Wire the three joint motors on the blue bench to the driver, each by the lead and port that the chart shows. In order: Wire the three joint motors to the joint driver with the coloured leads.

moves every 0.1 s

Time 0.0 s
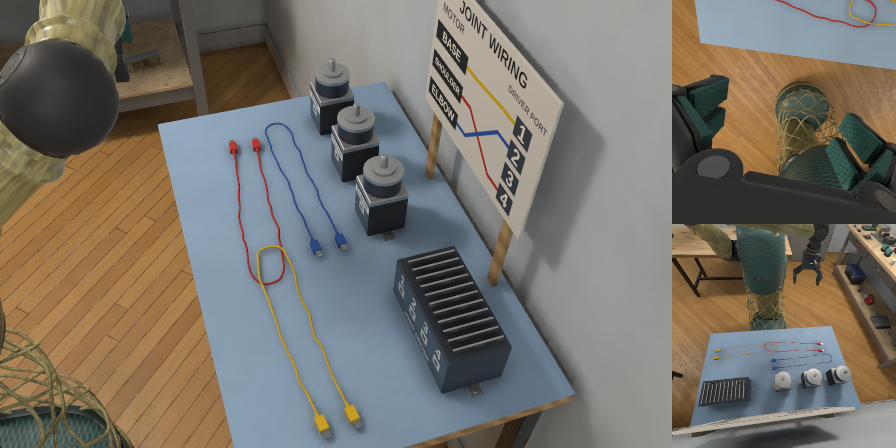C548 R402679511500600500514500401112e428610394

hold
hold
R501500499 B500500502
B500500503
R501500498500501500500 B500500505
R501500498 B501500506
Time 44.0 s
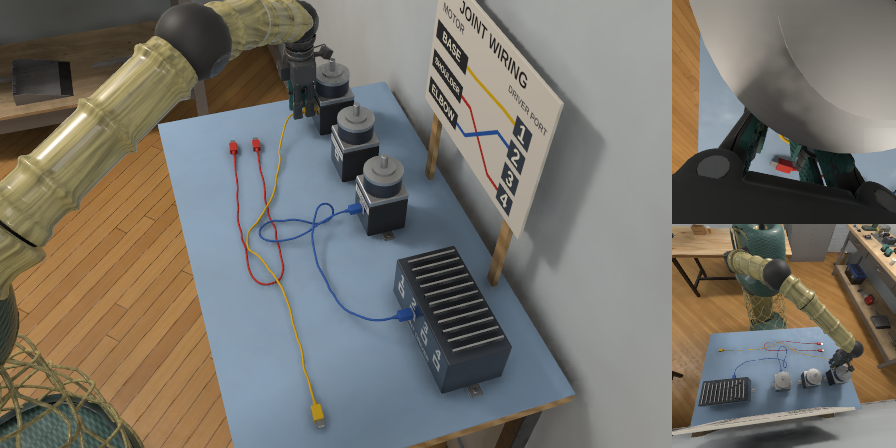C548 R480760582500600500530500405033e445649480

R500500500
hold
R499496497
R496488492
R495482481
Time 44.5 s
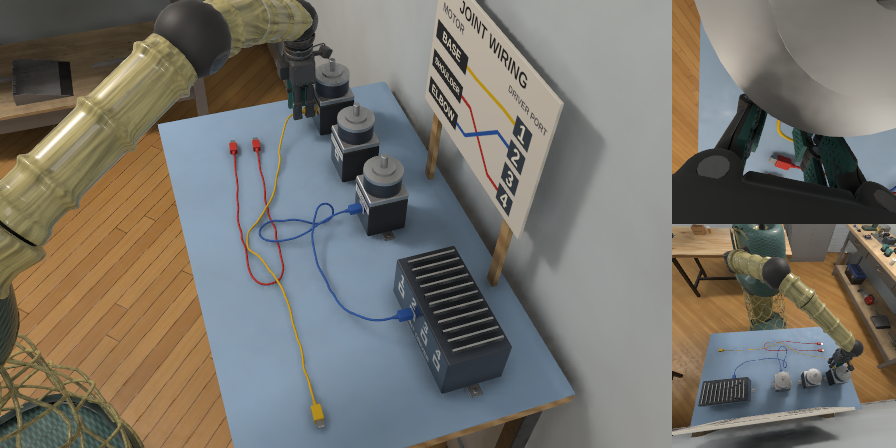C548 R480759581500600500530500405034e445646478

R496479469500502500500
R500484456500504501500
R504491445500506501500e511463462
R506497439499509501500e511466460
R506499437499512501500e508468462
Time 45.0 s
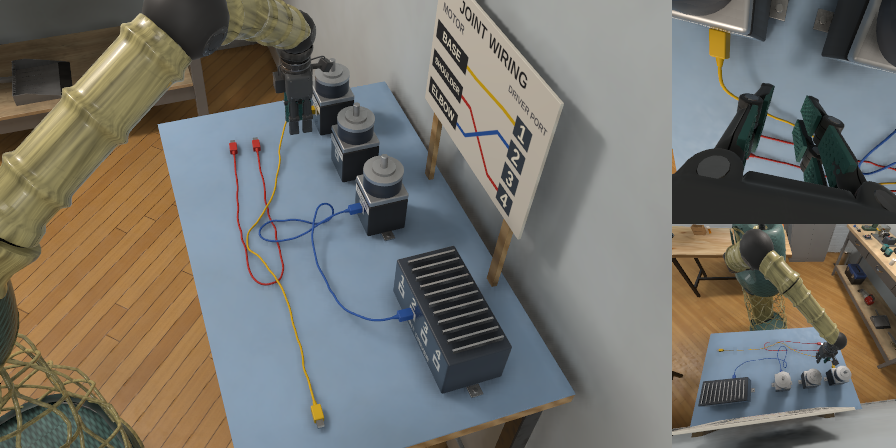C548 R479751556500600501521501402034e448626461

R506500437499514500500e504469463
R506500437499514500500
R506500437499515501500
R507500437499516501500
R507500437499517500500
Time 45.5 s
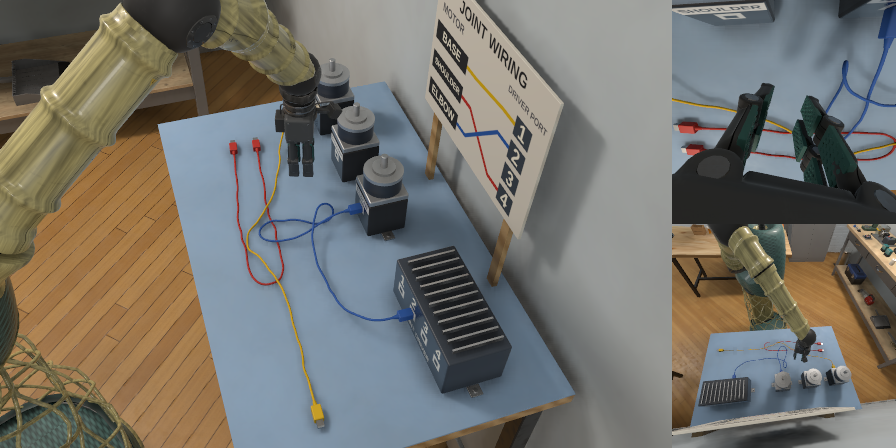C548 R482752521500600500494500400034e449610441

R506500438500517500500e498479467
R506500438500518501500e499482466
R507501437499518501500e497483470
R507501438499518500500e495483472
R506500438499519500500e495484472
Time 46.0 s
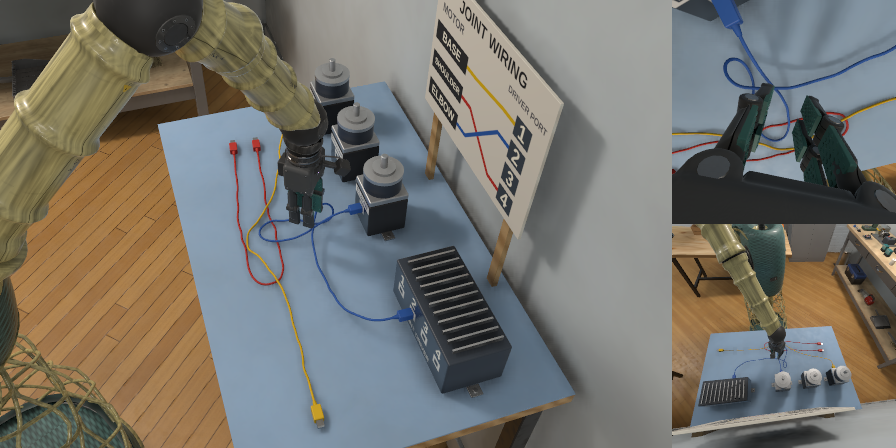C548 R485752486500600501461501408034e447599423

R506500438499519500500e495486472
R506500437499518500500e495487472
R506501437499518500500e495489472
R507500438499518500500
R507500438499518500500
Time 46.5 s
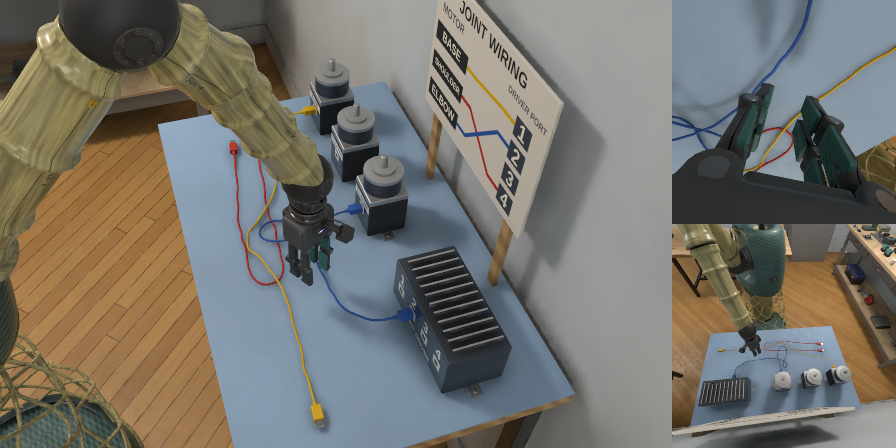C548 R488752452500600501431501427034e444593406

R506500439499517500500
R506500438499516500500e497494470
R507500438499516500500e498495469
R507501438499516500500e498497470
R506502439499515500500e497499471
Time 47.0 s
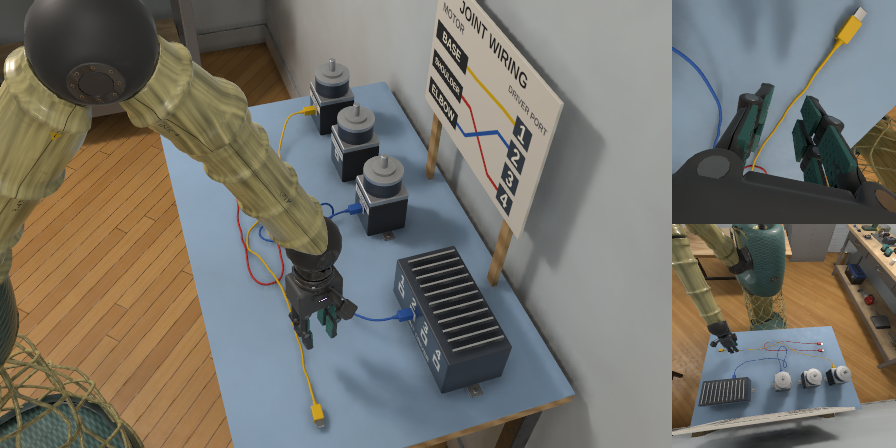C548 R491753417500600501412501452034e443589388

R506504441499513500500e499501472
R506507443498512500500e502503475
R505511450498510500500
R505515458499507500500
R504514469499505499500
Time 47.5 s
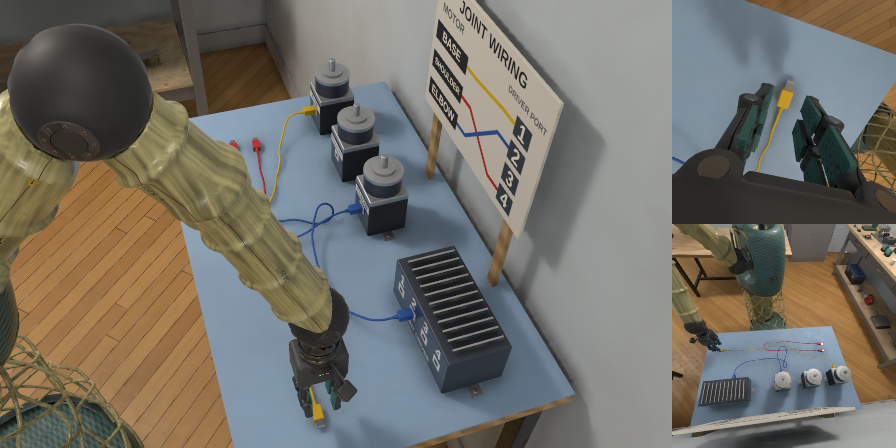C548 R493758389500600501404500472034e444592372

R503513479499503499500
R501509489499502500500
R500506496
R500503500
hold
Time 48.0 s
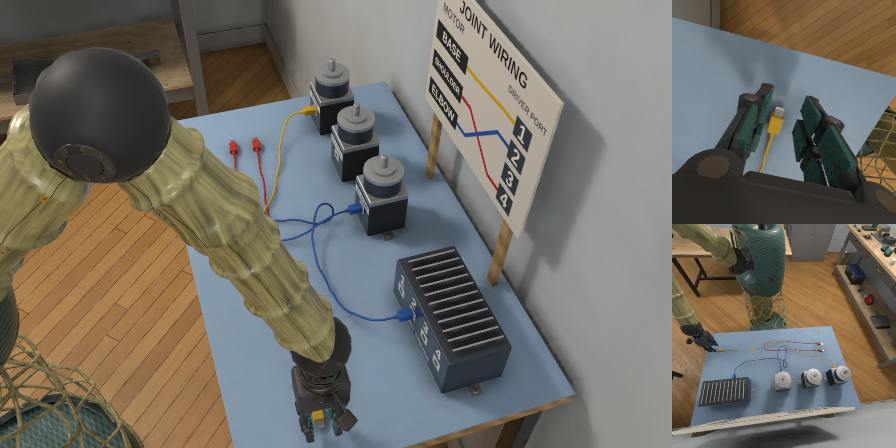C548 R494763383500600501403500475034e447596370

hold
R499500502
R497504514500499500500
R494508527
R493511529
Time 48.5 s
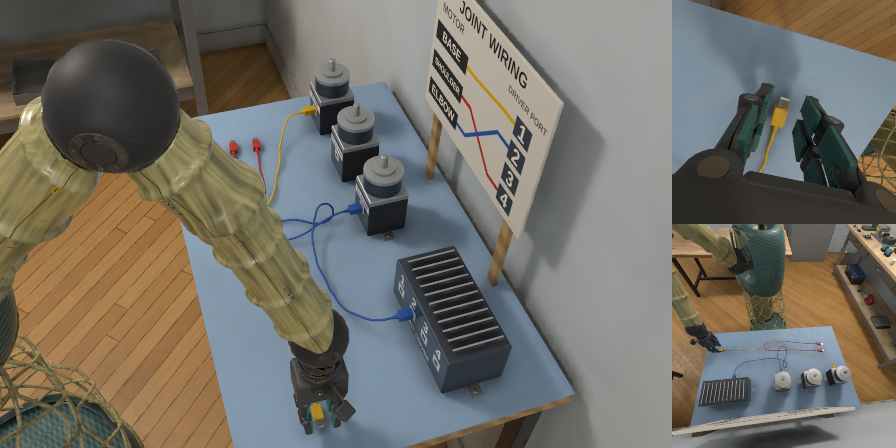C548 R493765389500600500403500474034e449596376

R494512523
R495511514
R497509507
R499506503
R499503501
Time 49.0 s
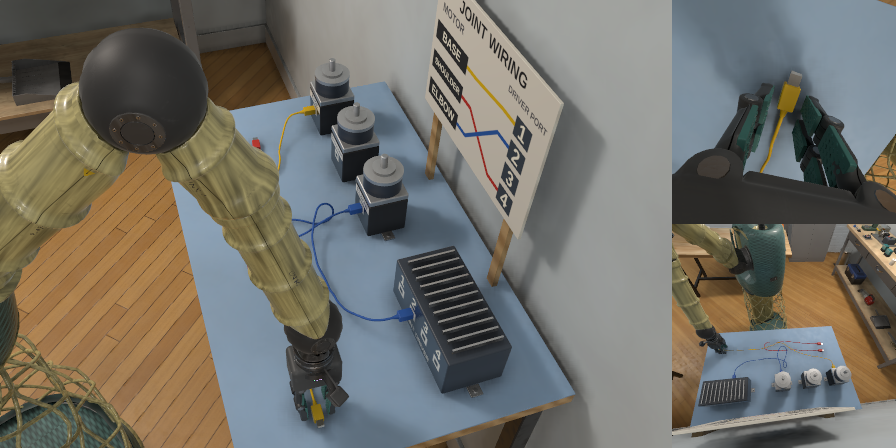C548 R491771396500600500403500474034e454600384

hold
hold
R500500501500500500466
hold
hold
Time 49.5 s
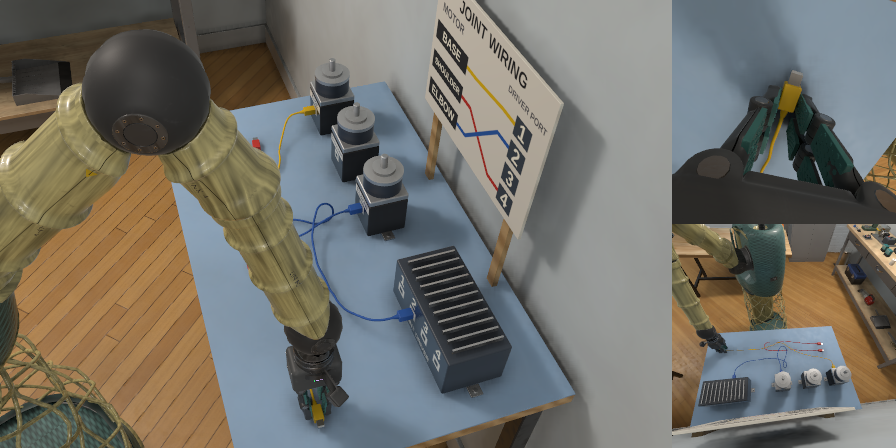C548 R491771396500600500403500474017e454600384

hold
hold
hold
R501492502500499500500
R502484505500497500500e489490495
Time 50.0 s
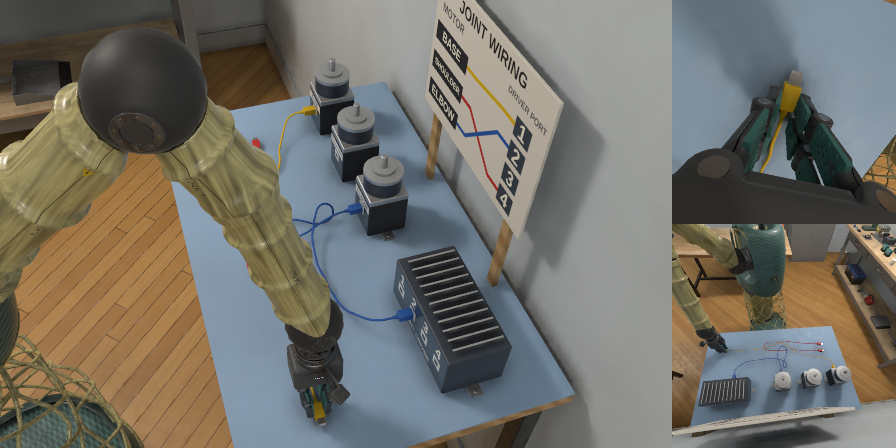C548 R492769397500600500404500473016e453599384

R503476511500492500500e485486494
R506472516500486499500e484485493
R508475521499479500500e487489492
R509480525499473500500
R510486529500468500500
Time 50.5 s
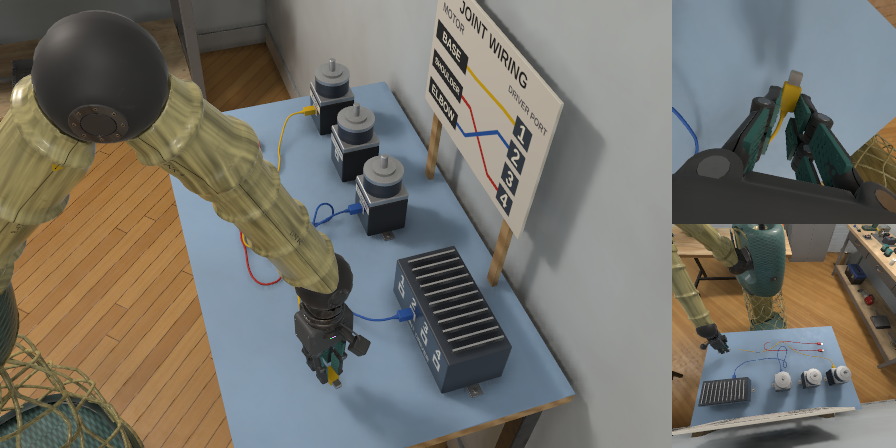C548 R496756407501600499421500439016e446593380

R510491532500466501500
R510496533500465500500e512511488
R510499533501465500500e515514487
R511500532501465500500e517516490
R512502532500465500500e518519492
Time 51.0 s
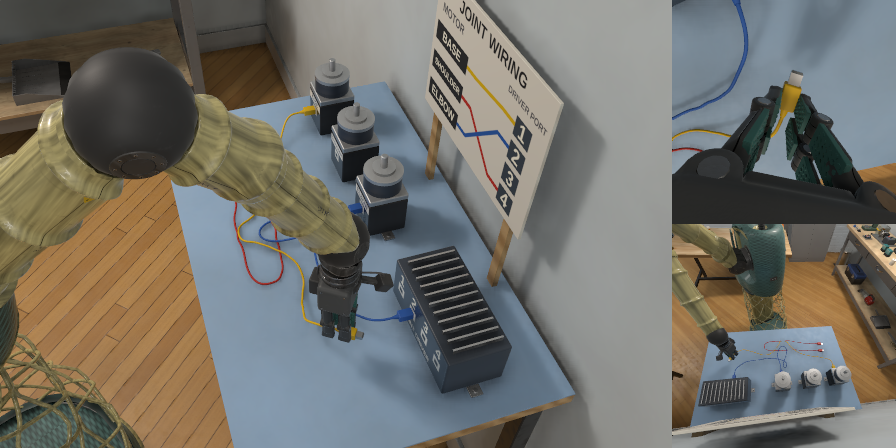C548 R502755425500600499476499403016e452599375

R514504532500466500500
R517505531501469500500
R519506527501474500500
R519508523501480500500
R517507518501487499500e516518502
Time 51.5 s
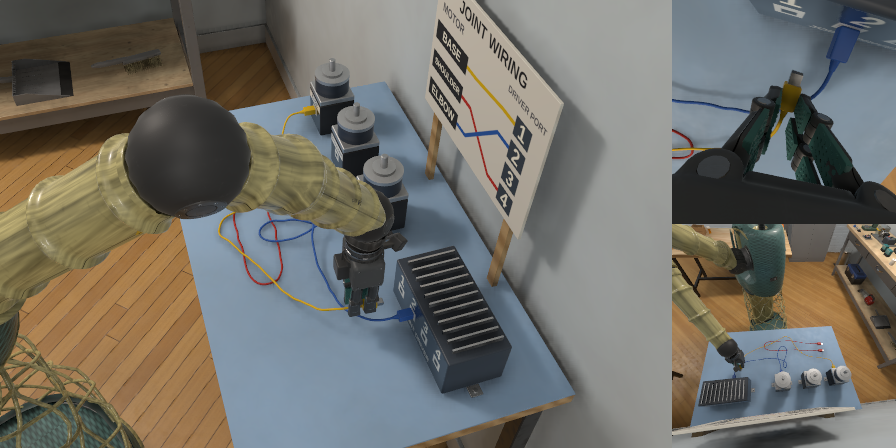C548 R512758440499600500526500403016e463611374

R513505512500493499500
R508502506500497499500
R504500502
R501499501
hold
R500500500
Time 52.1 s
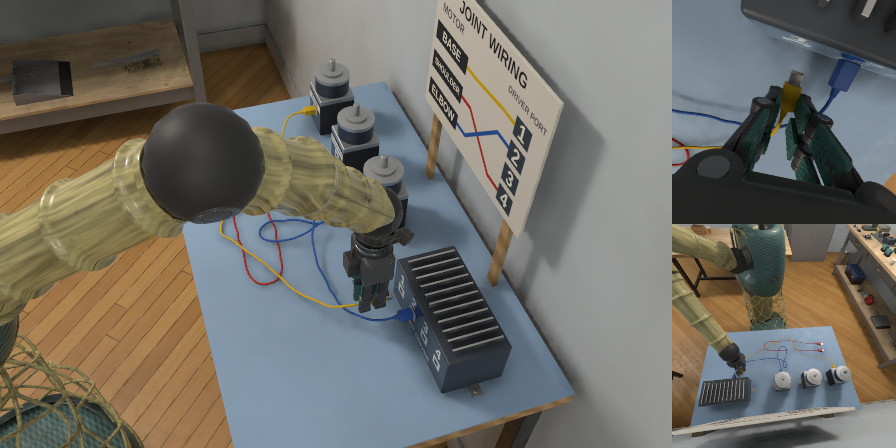C548 R516759442501600500530500405016e466615376

hold
hold
hold
R500499501
R502500503
R503500504
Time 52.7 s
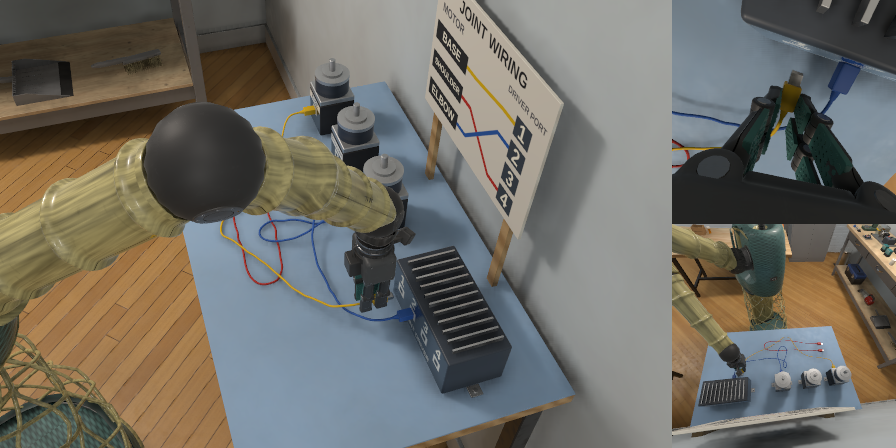C548 R517760443501600500530499405016e467615376

R504500504
R504500504
R503500504
R503500505
R503500505
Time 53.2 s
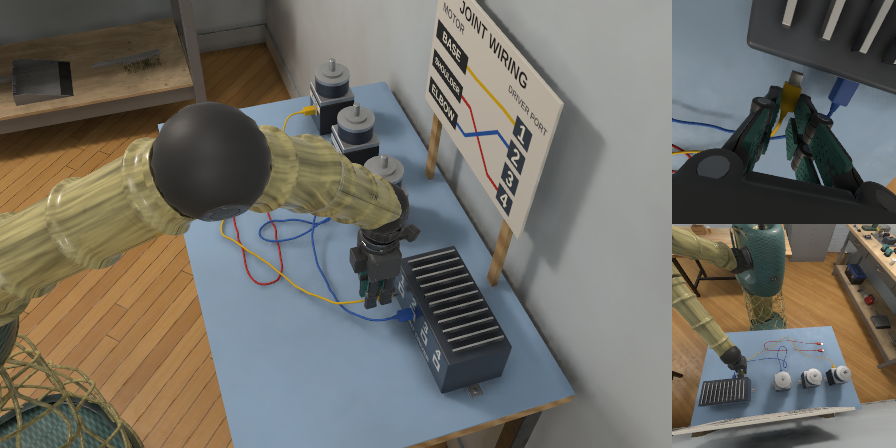C548 R519760445500600500530500405016e468616378

R504500504
R505500502
R505500502
R505500502
R505499502
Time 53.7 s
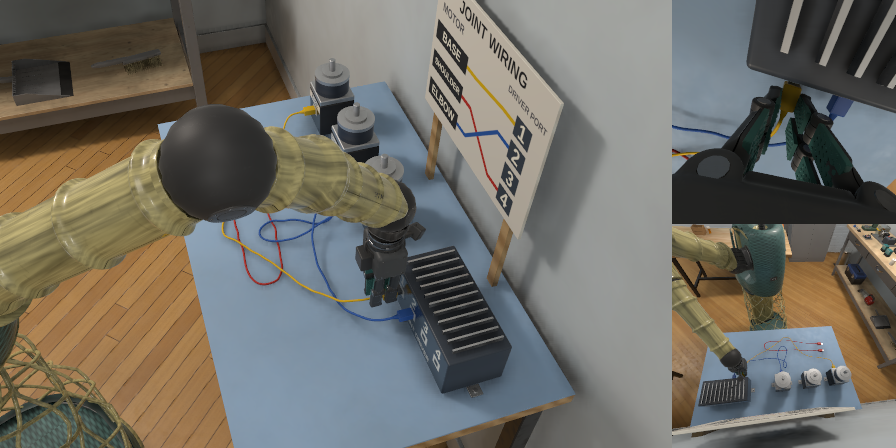C548 R521760446500600499530499405016e469618379

R506498502
R507499502
R506499502
R507499502
R509499503e502504498
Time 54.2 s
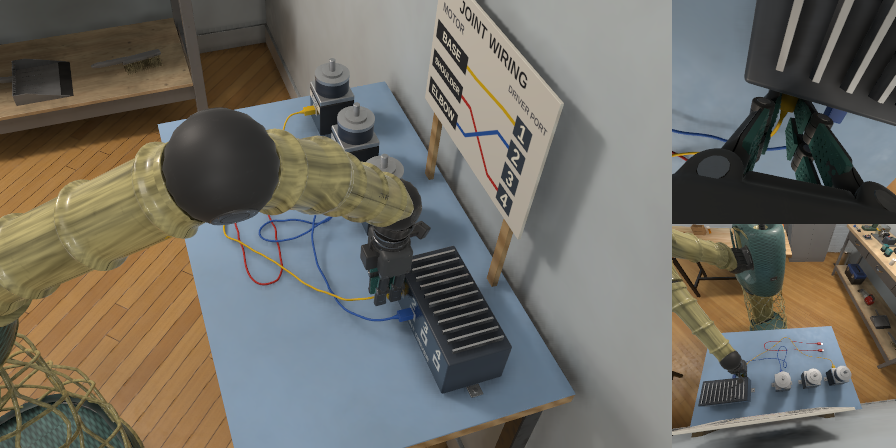C548 R523760447499600499531500405016e470619379

R510499503e502504498
Re501501501
hold
R508499502
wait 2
R504499501
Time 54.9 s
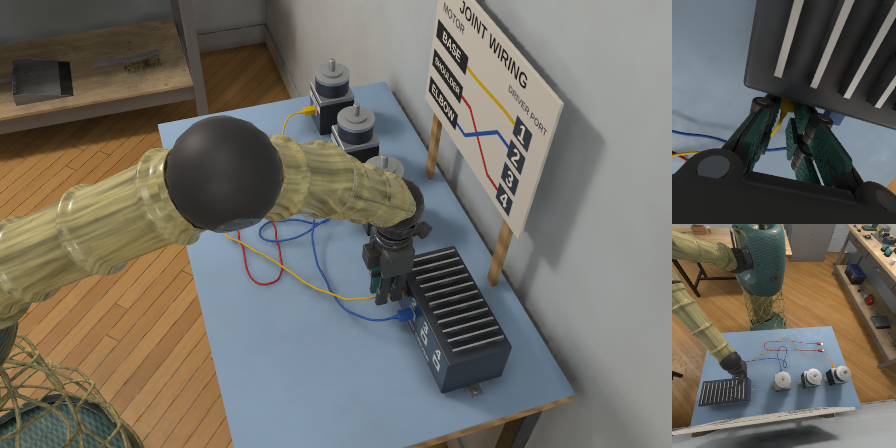C548 R524760447499600499531500405016e471621378

R499499500
R497499500
hold
hold
R499499500
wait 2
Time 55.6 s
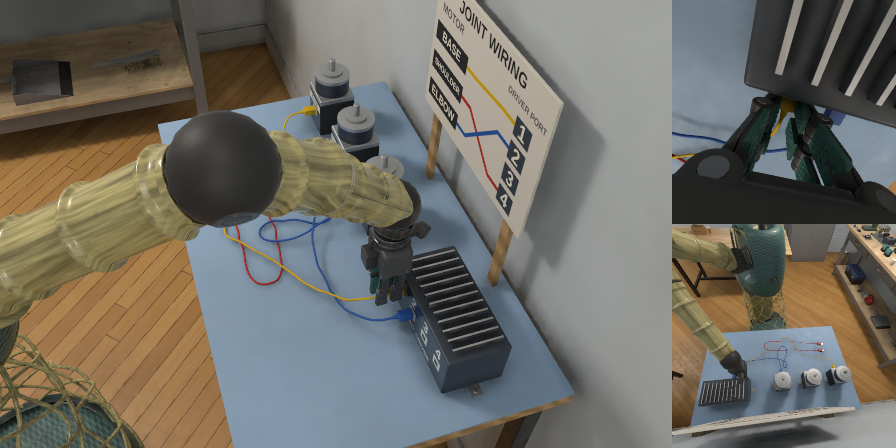C548 R524760447501600500530500405016e470619379

hold
R499499500500500500517
hold
hold
hold
R499498501
